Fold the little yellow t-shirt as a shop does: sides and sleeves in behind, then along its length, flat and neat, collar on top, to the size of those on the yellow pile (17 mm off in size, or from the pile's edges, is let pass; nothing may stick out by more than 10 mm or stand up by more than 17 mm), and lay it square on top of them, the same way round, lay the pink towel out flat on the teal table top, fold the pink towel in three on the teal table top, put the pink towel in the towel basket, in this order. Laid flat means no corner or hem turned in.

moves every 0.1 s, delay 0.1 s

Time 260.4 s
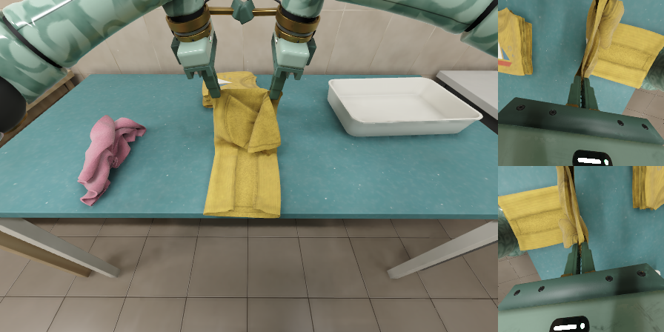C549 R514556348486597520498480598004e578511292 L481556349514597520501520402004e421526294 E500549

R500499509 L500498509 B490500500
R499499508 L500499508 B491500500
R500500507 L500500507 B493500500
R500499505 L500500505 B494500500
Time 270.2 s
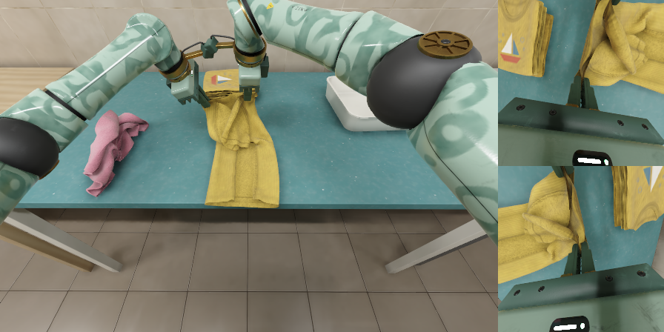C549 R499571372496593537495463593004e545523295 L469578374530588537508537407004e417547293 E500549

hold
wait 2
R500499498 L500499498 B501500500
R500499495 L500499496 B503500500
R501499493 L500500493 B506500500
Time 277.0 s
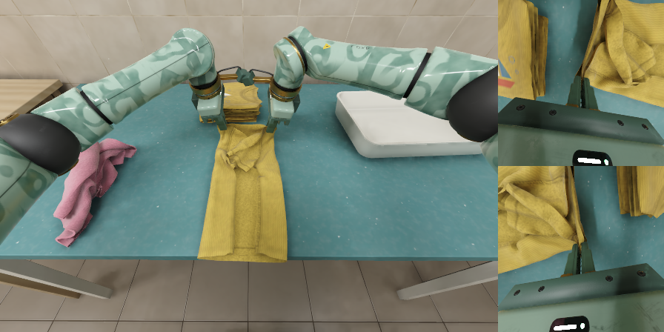C549 R515587356486597521499479598004e575529295 L482587358514597521501521402004e424546294 E500549

R500499484 L499499483 B516500500
R500500485 L500499484 B515500500
R500500485 L500500485 B514500500
R500499486 L500500486500500500500 B513500500
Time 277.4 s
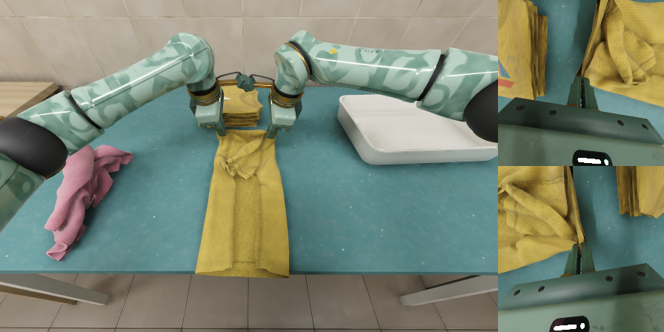C549 R515588349486597521499479598004e580529294 L482587351514597521501521402004e420547293 E500549

R500499488 L500499488 B512500500
R501499489 L500499490 B510500500
R501499491 L500499492 B508500500
R500499493 L500499493 B506500500
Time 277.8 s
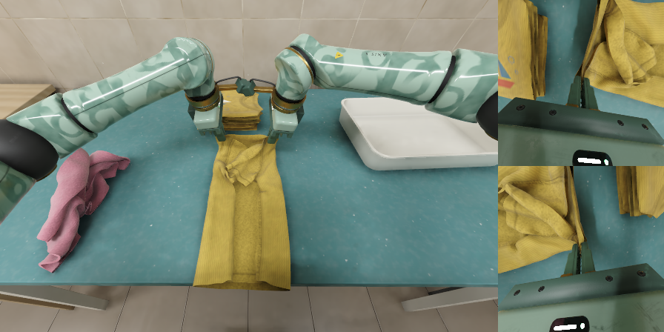C549 R515588344486597521499479598004e583528294 L482588346514597521501521402004e416547292 E500549

R500499496 L500499495 B504500500
hold
hold
R500499499
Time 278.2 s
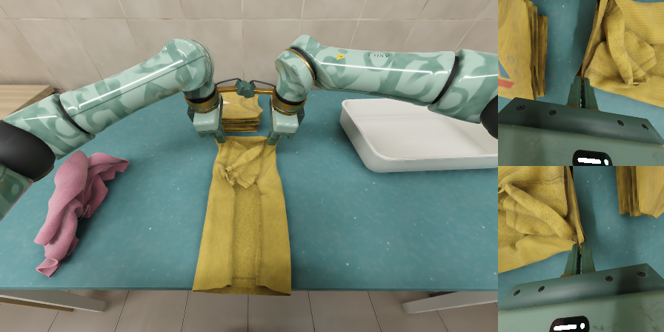C549 R515587343486597520499479598004e584528294 L482588345514597521501521402004e415547292 E500549

hold
hold
R500501501 L500501501499500500500
R500504503499500500500 L500504503
R500507505498500500500 L499507506498500500500
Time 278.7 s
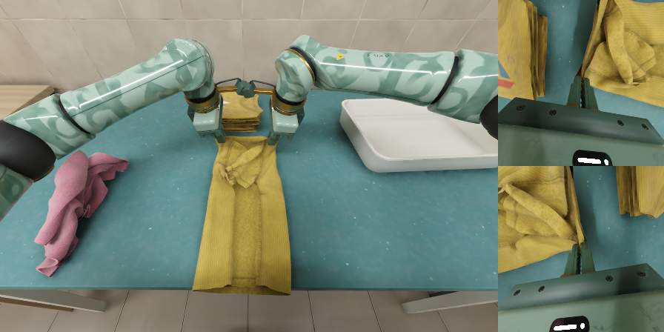C549 R515588344486597520499479598004e584528294 L482588345514597520501520402004e416547292 E500549

R500508506498500500500 L499508507498500500500
R499508506 L499507506
R499508505499500500500 L500507505499500500500
R500508503 L500508504
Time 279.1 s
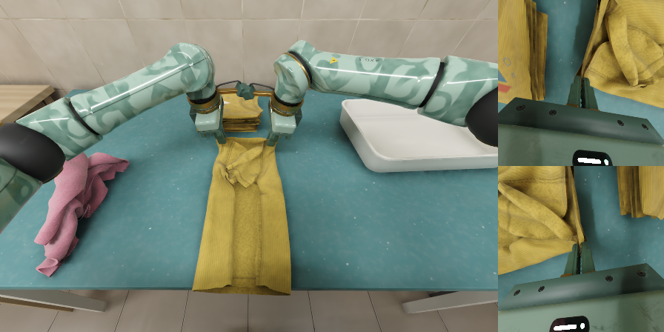C549 R515591346486597518499482598004e581531295 L481591348514597518501518402004e418549293 E500549

R501508503 L500509503
R500508502 L500509502
R500508501 L500508502
R500507501 L500506502
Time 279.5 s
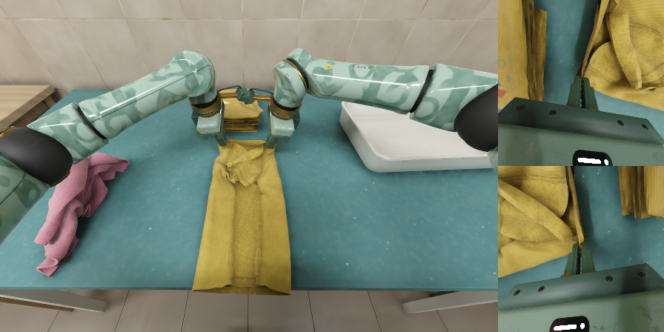C549 R515595348486598517499483599004e580533295 L481595350514598517501517401004e419551293 E500549

R500504502 L500504502
R500501503 L500502503
R500500504500500500518 L499500504500500500519
R500499505 L499498505
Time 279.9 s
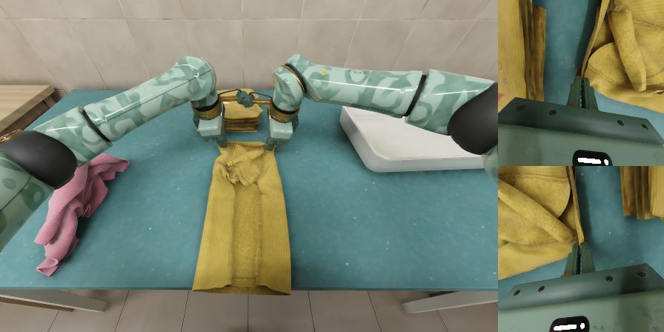C549 R515597349486598517499483598004e579534296 L481598351514598517501517401004e421552293 E500549

R500498506500500500520 L500498506501500500520
R500497505 L500498504
R500496503 L500496503
R501490501 L499490501
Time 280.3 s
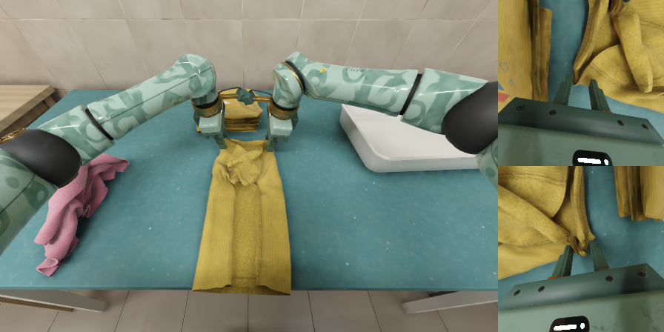C549 R515597351486598517499483599032e577535296 L481597353514597517501517402032e422552293 E500549

R502484500 L499484500
R503478499 L498479499
R503476498500500500503 L496476498500500500503
R505478496501500500500 L492476496
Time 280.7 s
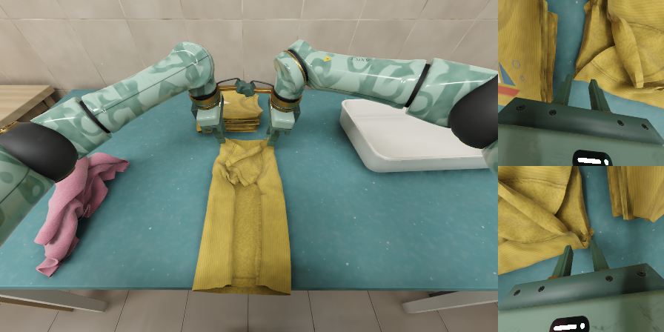C549 R516591352486598517499483599032e578531296 L481591354514597518501518402032e422548294 E500549

R508480494502500500500 L487477493501500500500
R512481490503500500500 L482479487503500500500
R514481486504500500500 L477479483504500500500
R515482483504500500500 L473479480504500500500
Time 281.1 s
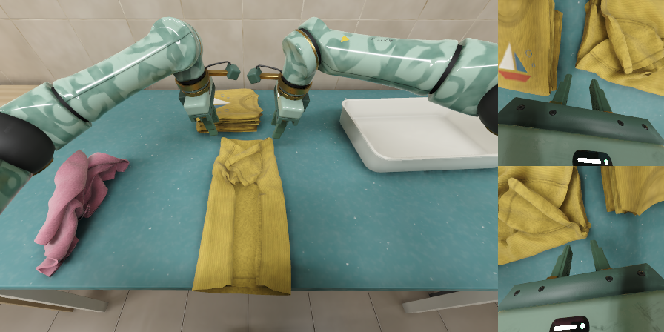C549 R519582349486597520499480598035e583526294 L475582351514597520501520402035e415544292 E500549

R516483482505500500500 L471480478505500501500
R515485482505500500500 L471483478505500501500
R514487483504500500500 L474486479504500500500
R511491487503500500500 L479489483503500500500
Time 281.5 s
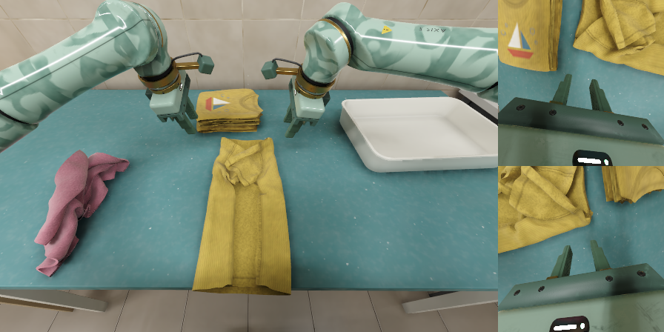C549 R526575342485595527499473596035e595522289 L464573342513595528501528404035e400541286 E500549

R508494490502500500500 L485492488502500500500
R504497494 L492496493
hold
hold
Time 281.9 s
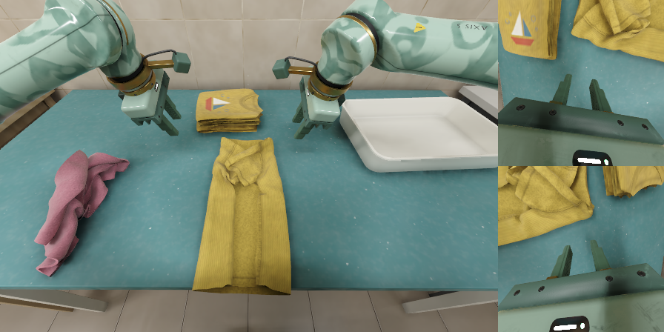C549 R529572338485594530499469595035e600521286 L457570337514594531501531405035e392539281 E500549

hold
R495500499500498499500 L499499498499499500500
R490500498499496499500 L498498497499498499500
R485501497498495499500 L496498496498497498500
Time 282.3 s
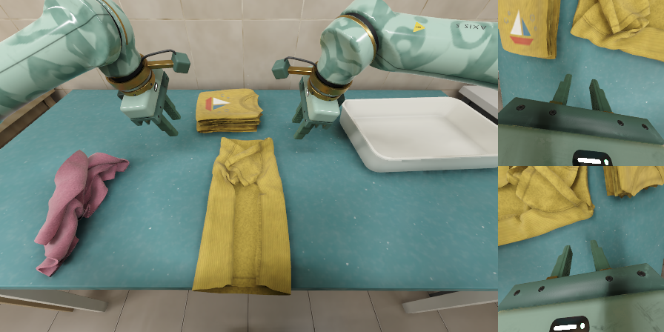C549 R528573338485594530498469595035e599521286 L457570337514594530502530405035e392539281 E500549

R481503496498494499500 L496498495497497498500
R478504496498492499500 L496498494497496498500
R476504496497491498500 L495498493497495498500
R475504496497491498500 L494498492496494498500
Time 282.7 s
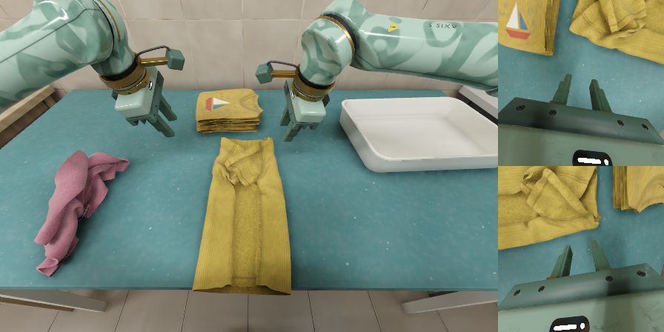C549 R521574337484595526488473595035e593521289 L455569335515595528507527404035e390538279 E500549

R475505495497491499500 L494498491495494497500
R475506495497490499500 L494498491495494497500
R475506496497490498500 L494498492496494497500
R477506496497490498500 L494498492496495497500
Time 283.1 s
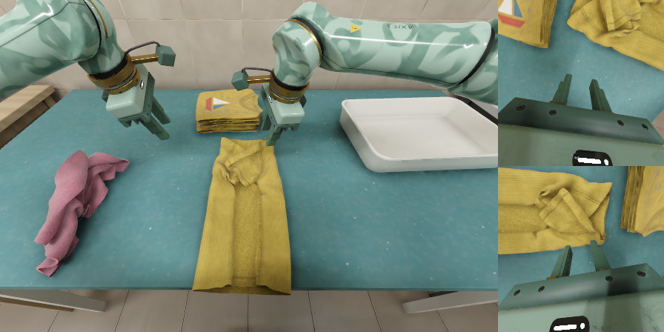C549 R510576335484597519474478594035e584522293 L453569331516596523517520404035e388537277 E500549

R479506496498491499500 L494498491495495497500
R481507496498491499500 L494498491495494497500
R482508497499490498500 L494498492496494497500
R481510497499489497500 L495498493496495498500
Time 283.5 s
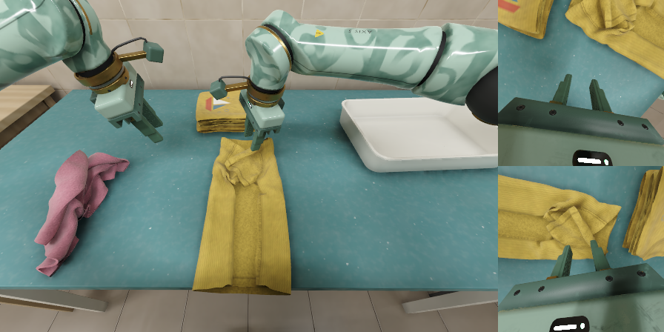C549 R501580334485598512461482590035e574523295 L450568328519597518526513404035e385536275 E500549

R481512496499489497500 L495498493496496498500
R484512497499490498500 L496498494497496498500
R486511497500491498500 L497498495498497498500
R489508498500493498500 L497498496498497499500
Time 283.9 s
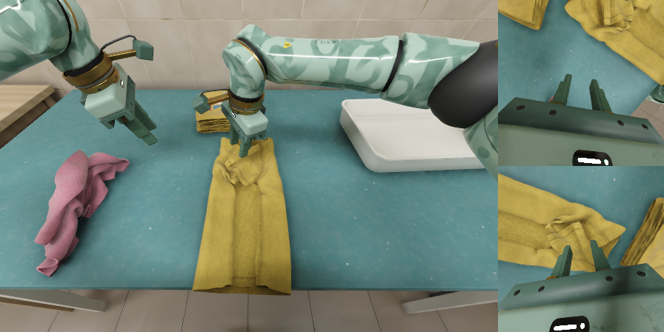C549 R493585332487599508446486583035e565525297 L448568325521597514533507406035e383535272 E500549

R492506498500495499500 L498499497498498499500
R496503499
hold
L500499499
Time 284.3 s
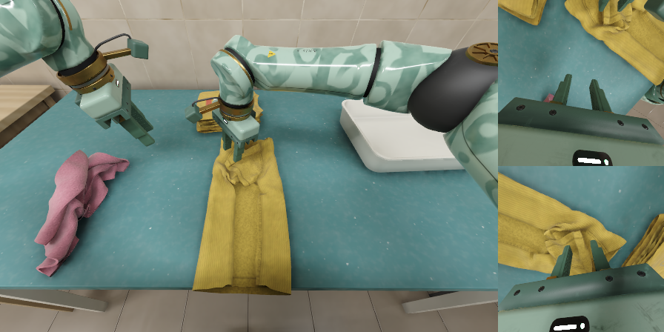C549 R489588332488599507439487579035e561526297 L447567324522597513536504407035e382535272 E500549

R500499499
hold
R500502499
R500506499500500500495
R499508499
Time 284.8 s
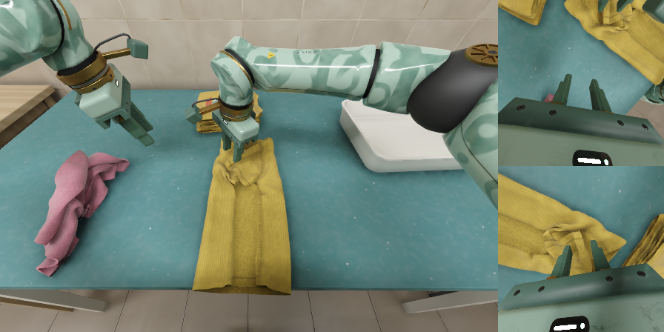C549 R489588332488599507439487579032e561526297 L447567324522597513536504407035e382535271 E500549

R499509499
R500509499
R500509499500500500497
R500507499
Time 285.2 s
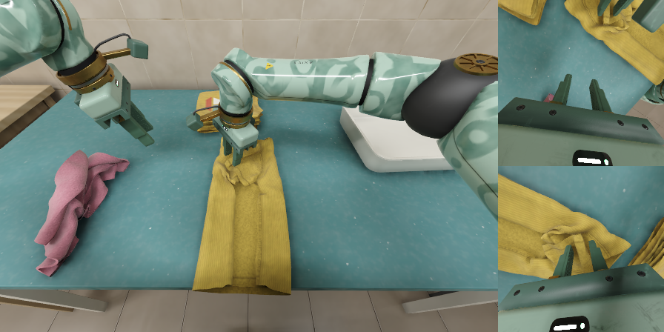C549 R489593332488599507439487579027e560529297 L447567324522597513536504407035e382535271 E500549

R500504499
hold
R500500500
R500500500500500500493
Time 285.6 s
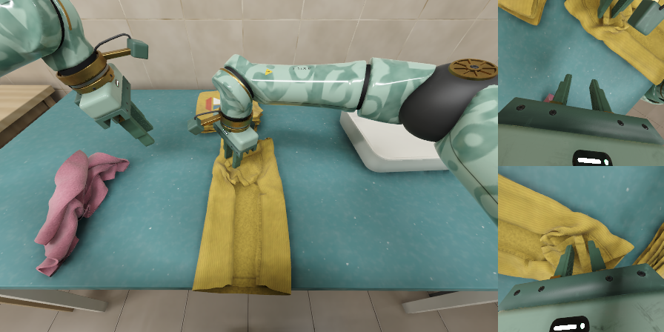C549 R489594332488599507439487579027e560530297 L447567324522597513536504407035e382535271 E500549

hold
hold
R500499499500500500490
R500499499500500500490
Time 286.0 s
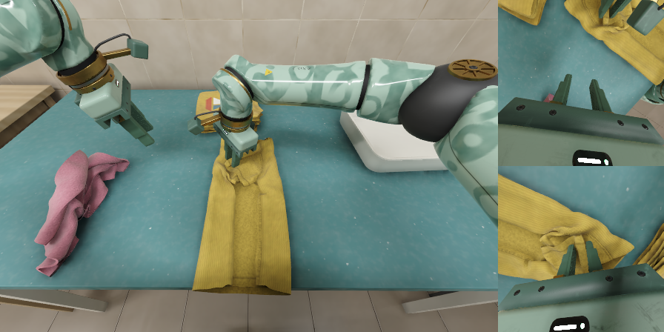C549 R489595332488599507439487579010e560530297 L447567324522597513536504407035e382535271 E500549

R500500499500500500495
R500500499500500500495
hold
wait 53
R502495499
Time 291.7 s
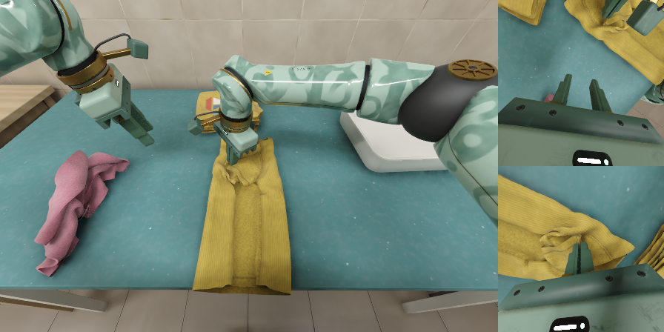C549 R489595331488599507439488579003e560530297 L447567324522597513536504407035e382535271 E500549

R504491499
R506488498
R508486498
R510486498
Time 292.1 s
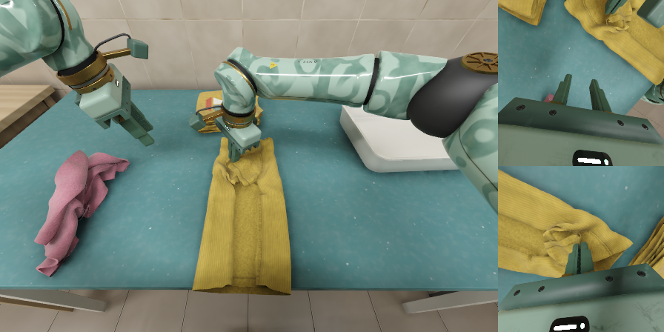C549 R491591331488599507439487579003e562528297 L447567324522597513536504407035e382535271 E500549

R511487498501500500500
R511489498501498501500
R512490498501497502500
R515490498502495504500
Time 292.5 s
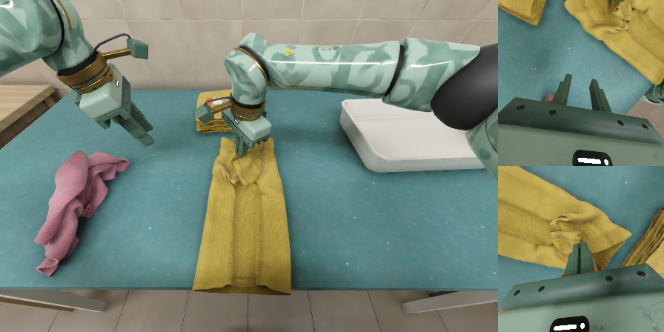C549 R496586331487599508438486577003e567525297 L447567324522597513536504407035e382535271 E500549

R516490498502493505500
R518492498502492506500
R517494498502492506500
R517496498502492506500
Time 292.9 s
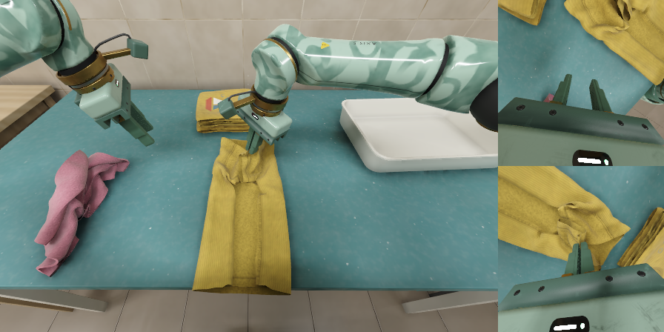C549 R503582330478597509432478570003e578525295 L447567324522597513536504407035e382535271 E500549

R516498498502492506500e524503493
R515501498501492505500
R516502498501492505500
R516503498500492506500
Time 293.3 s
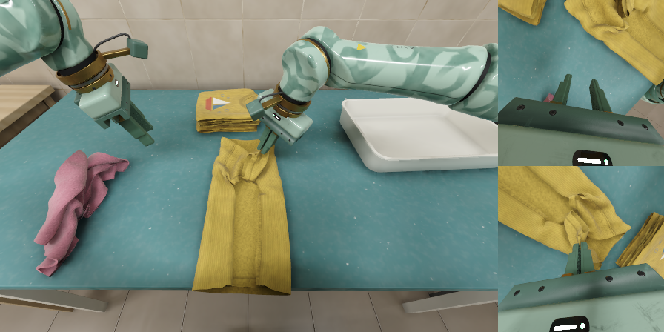C549 R509582329470595508426471561003e589526292 L447567324522597513536504407035e382535271 E500549

R516503498500492506500
R515503498501492505500
R513503499501493505500
R510502499500495504500
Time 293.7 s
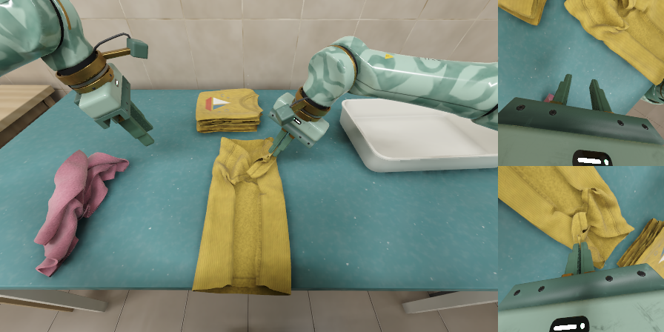C549 R516583329461592505422464552003e598531288 L447567324522597513536504407035e382535271 E500549

R507502499500497502500
R503501499500498501500
hold
hold
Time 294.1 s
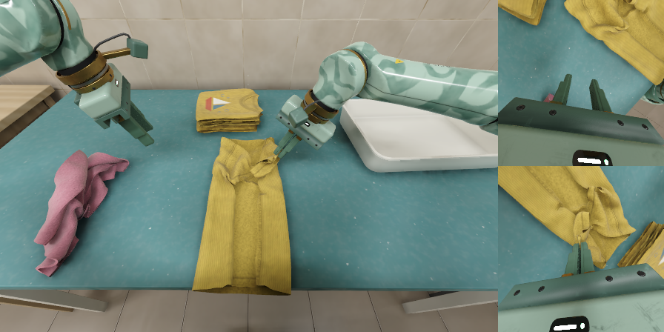C549 R518584328458591503421462548003e601533286 L447567324522597513536504407035e382535271 E500549

hold
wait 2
R502498500501500501500 L504500500499497499500
R505498501 L509500500498495499500
R507497502500500502500 L513501500497493499500
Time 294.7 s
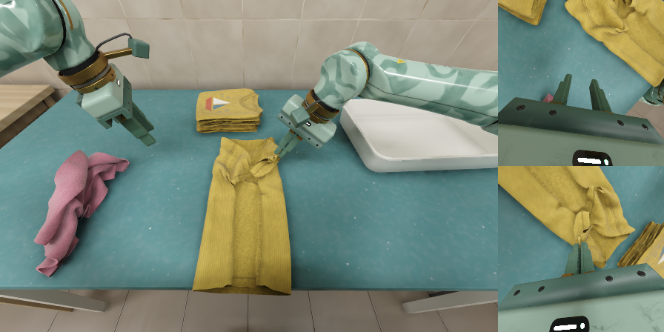C549 R519584329457590504421461548003e602533286 L448567324522597512538503408035e383535272 E500549

R508497503500500503500 L516502500497491498500
R508497503500500503500 L518502500496489497500
R509496503500500503500 L520503500495488497500
R508496502501500503500 L522504501495488497500
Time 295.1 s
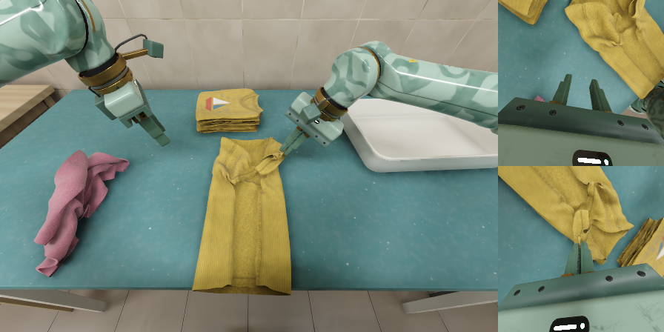C549 R522583330454589503423458548003e605534284 L455568325524597510551497414035e386534275 E500549

R507497502501500503500 L523504501495488497500
R505497501500500502500 L524504500494487496500
R503498501 L523504501495487496500
R502499500500500501500 L522505501495487497500
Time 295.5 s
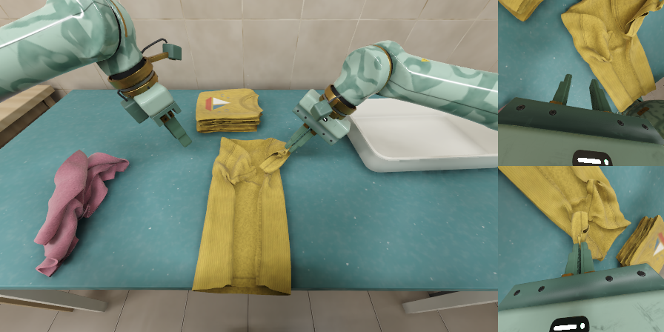C549 R525582331451587504425455548003e607535283 L465571325526596507566487426035e392533280 E500549

L522505501495488497500
L522506501495488498500
L522508501495488498500
L524509502495487498500
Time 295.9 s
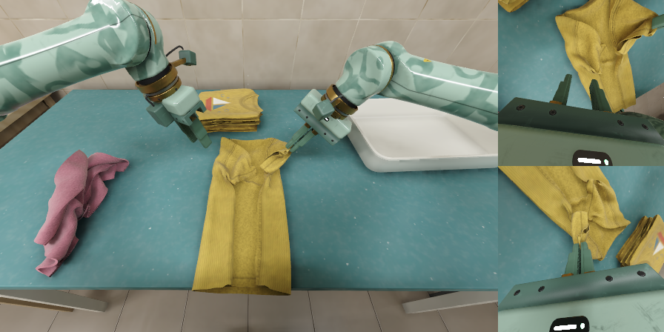C549 R525582331450586504425454548003e608535282 L475573326528596505578480441035e398533284 E500549

L526511502495487499500
L525512502495487499500
L525512502495487498497
L524513503495487498500
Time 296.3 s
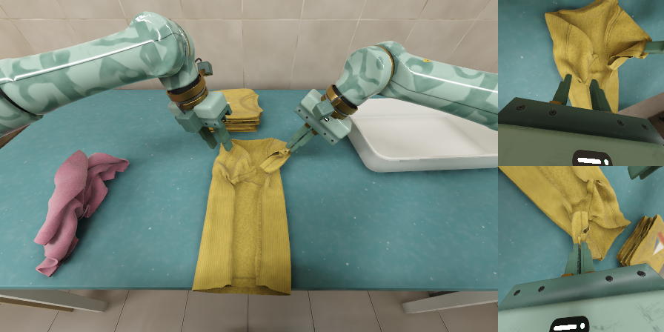C549 R525582331450586504425454548003e608535282 L485579327529596503588475459035e406533289 E500549

L523512502495488499500
L521511502496489499500
L518510502496490499500
L513507501497493499500
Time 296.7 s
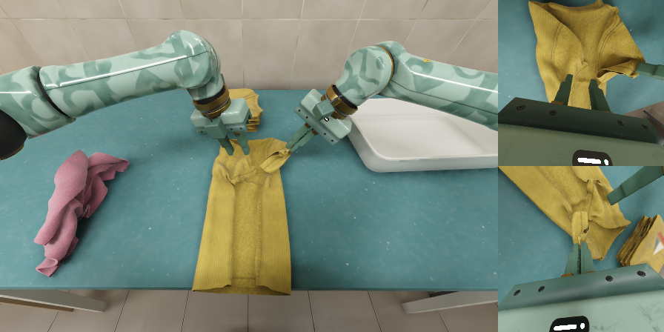C549 R525582331450586504425454548003e608535282 L495584329530595501593471477032e414535293 E500549

L509505500498495499500
L504502500
hold
hold
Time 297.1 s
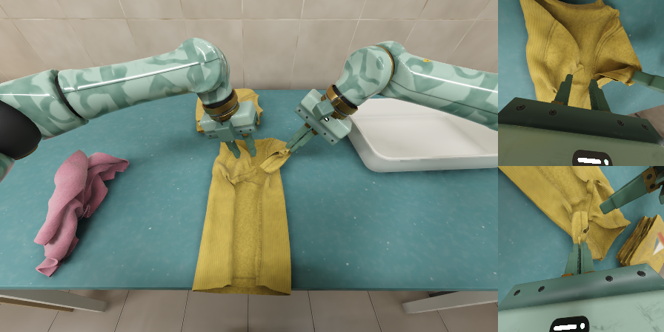C549 R525582331450586504425454548003e608535282 L498586329531595500594470484032e418536294 E500549

L502502500500497502500
L505505500499493503497
L507506500498491505500
L507507501497490506500
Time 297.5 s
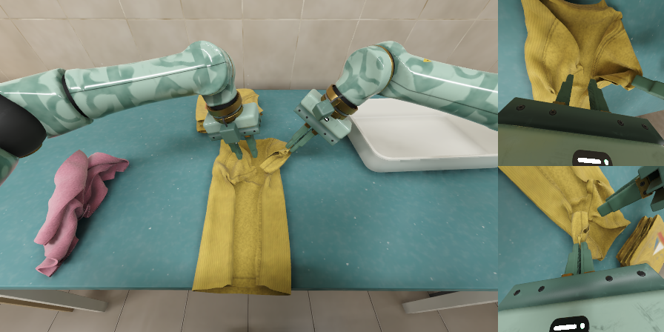C549 R525582331450586504425454548003e608535282 L500588329528596501596473491029e419536294 E500549

L507508501497489506500
L506510500498490505500
L505510500499492504500
L504509500499494503500
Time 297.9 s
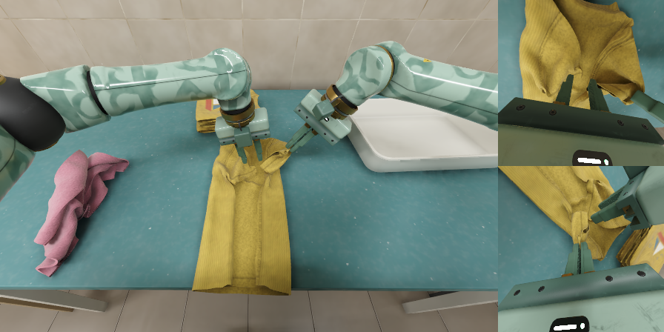C549 R525582331450586504425454548003e608535282 L502592330519598501598481506029e427534296 E500549

L503509499
L501509500
L500509500
L500509499
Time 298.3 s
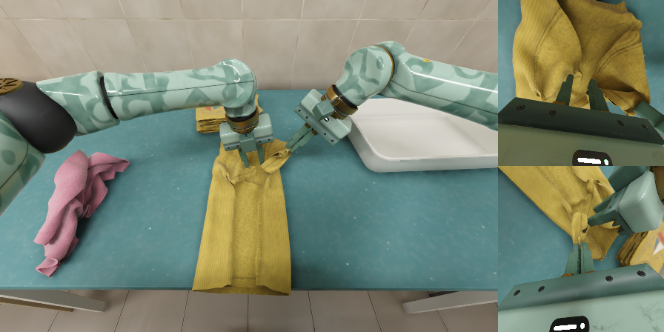C549 R525582331450586504425454548003e608535282 L503596330517598501598483510029e429535296 E500549

L500509499
L500508499500500500497
L500506500500500500509
L500503500
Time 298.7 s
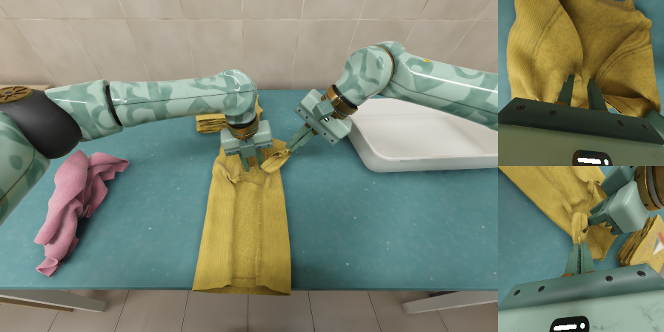C549 R525582331450586504425454548003e608535282 L503600330517598501598483510026e429538296 E500549

L500501499
L500500499
hold
hold
L499499499500500500491
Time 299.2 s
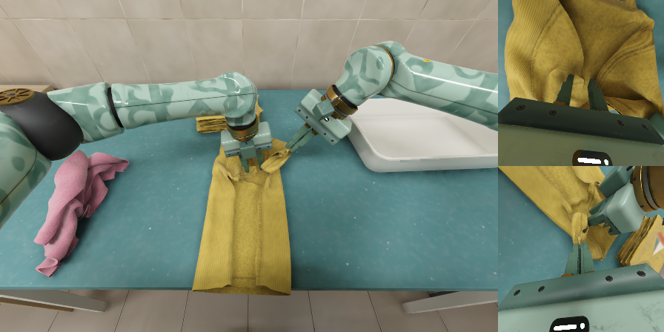C549 R525582331450586504425454548003e608535282 L503601330517598501598483510028e430539296 E500549

L497500499500500500490
L496500499500500500492
L497500499500500500491
L497500499
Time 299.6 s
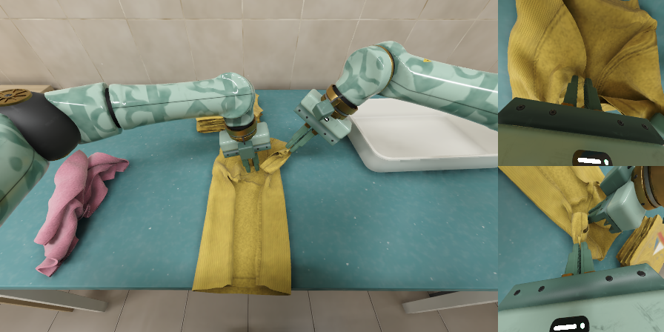C549 R525582331450586504425454548003e608535282 L502601330517598501598483510008e429539296 E500549

L496500500500500500495
L496500500
L497500499
hold
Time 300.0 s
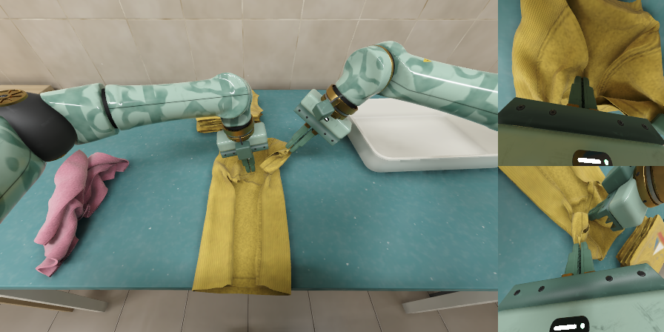C549 R525582331450586504425454548003e608535282 L501601330517598501598483510002e427539296 E500549

hold
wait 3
L500495500
L500490500
L501487500
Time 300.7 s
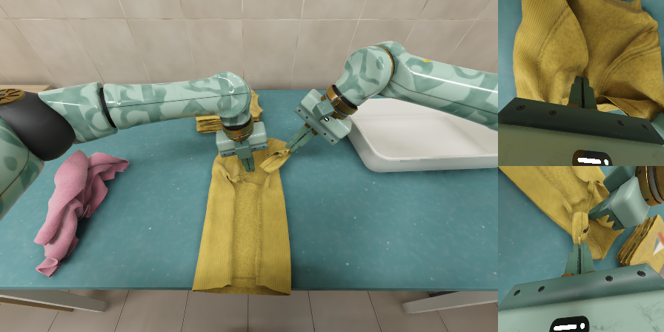C549 R525582331450586504425454548003e608535282 L501600330517598501598483510002e427538296 E500549

L501487501
L502490502
L503494503500499499500
L504497504500498497500
